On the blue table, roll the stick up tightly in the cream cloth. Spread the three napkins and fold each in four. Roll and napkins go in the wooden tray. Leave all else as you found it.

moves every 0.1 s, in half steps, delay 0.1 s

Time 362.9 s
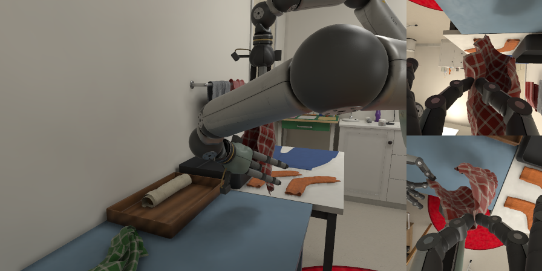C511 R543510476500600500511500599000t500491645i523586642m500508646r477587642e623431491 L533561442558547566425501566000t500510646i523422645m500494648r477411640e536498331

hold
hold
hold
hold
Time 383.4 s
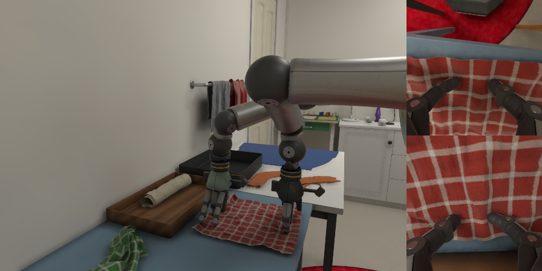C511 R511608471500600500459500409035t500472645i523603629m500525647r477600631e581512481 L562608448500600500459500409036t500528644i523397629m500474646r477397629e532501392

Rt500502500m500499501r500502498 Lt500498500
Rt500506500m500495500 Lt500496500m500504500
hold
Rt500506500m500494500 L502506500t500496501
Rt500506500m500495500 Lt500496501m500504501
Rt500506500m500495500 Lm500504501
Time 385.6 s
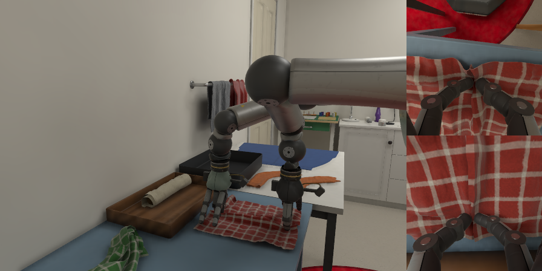C511 R511608471500600500459500409001t500488646i523600632m500507647r477598633e581512480 L562607448500600500459500409001t500510645i523397629m500492647r477397629e532501392

Ri500494505r500493505 Lt500490496i500506505m500518492
Ri500494505r500493505 Li500506505r500506505
Ri500493505r500493504 Li500506505m500516492r500506505
Ri500493504r500493504 Li500507505r500507505
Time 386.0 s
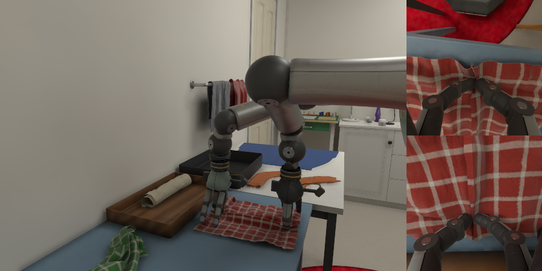C511 R511607471500600500459500409001t500488646i523593637m500507647r477591639e581512480 L562607448500600500459500409000t500510645i523404635m500494646r477403634e532501392

Ri500496503 Li500507504r500507505
Ri500495503r500495503 Li500507504r500506504
Ri500495503r500495503 Li500507504r500506504
Ri500498501 Li500507504r500505503
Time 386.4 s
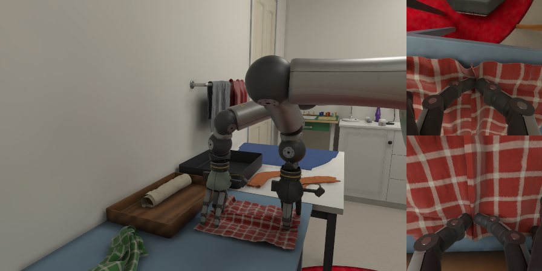C511 R511607471500600500459500409001t500488646i523587641m500507647r477584643e581512480 L562607448500600500459500409000t500510645i523412640m500494646r477411640e532501392

Ri500498501r500498501 Li500507504
Ri500498501 Li500506503
Li500505502r500502501
Rr500499500 Lr500502501
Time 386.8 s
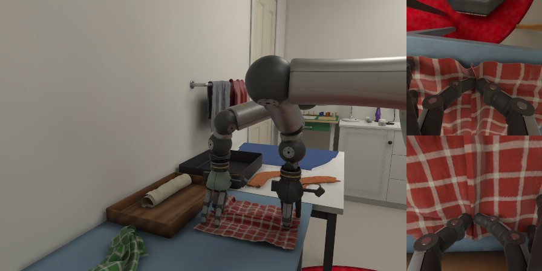C511 R511607471500600500459500409001t500488646i523584643m500507647r477581644e581512480 L562607448500600500459500409000t500510645i523420644m500494646r477415642e532501392

Ri500498501
Rr500499500 Lr500502501
Rr500498501
hold
Ri500499500 Lr500502500
R506508501 L502504500
R504498501i500499500 L504494499502500500500r500502501
R504484501i500498501 L503482497504500499500r500503501
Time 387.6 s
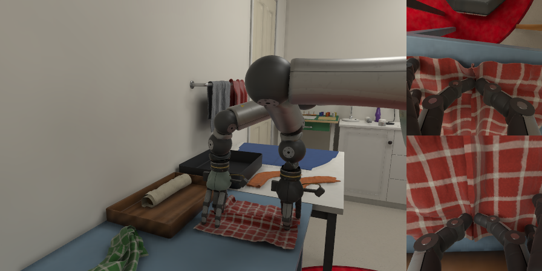C511 R511607471500600500459500409000t500489646i523581644m500507647r477578645e581512481 L562607448500600500459500409000t500510645i523423645m500494646r477420644e531501391

R504466501498500500500i500497501 L502464498505500497500e495468475
R504452501497500503500m500481490 L502450498505500497500t500491496
R507448503493500504500 L504448499506500499500
R507448503491500504500 L504448499
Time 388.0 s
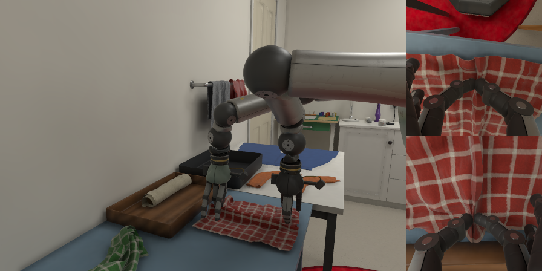C511 R510599471499600498459498409000t500490645i523578645m500506648r477578645e581505488 L562598448502600505459505409000t500509644i523423645m500496645r477423645e531494386

R504448501489500504500 L500448498502500498500
R502448500489500504500 L500450498503498497500
R502448500487500505500 L502450498
R504446499487500505500 L501448496500500500500t500497499i500505502m500505498r500505502
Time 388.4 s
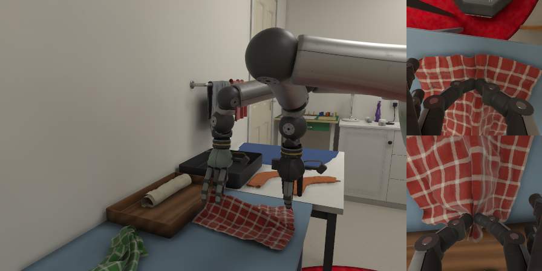C511 R510587471495599490459489409000t500490645i523577645m500506648r477578645e584498498 L562587447503600507460508409000t500509644i523423645m500496645r477423645e531487380

R504450501487500505500 L502450498t500499499i500498499m500502499r500498499e508460488
R504456499487500507500e515474532 L502454500t500500499i500493497m500502499r500492497
R502462500489500504500e511480522 L502462498i500489495m500502499r500488495
R502468500491500504500e507486513 L502470498i500490495r500490495
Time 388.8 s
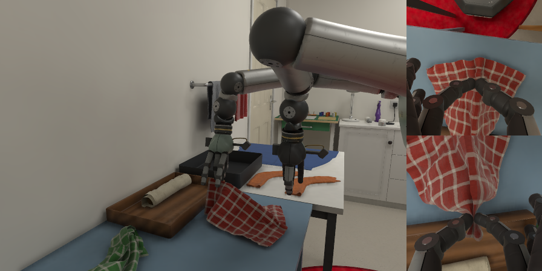C511 R511576471491598480460478411000t500490645i523577645m500506648r477578645e587493506 L562576447503600507459508409000t500510644i523420644m500495646r477419644e532480378

R502480500 L500478498i500493496r500494496
R504488499496500501500 L502488500i500495497r500496497
L502496500r500497498
Lm500503499
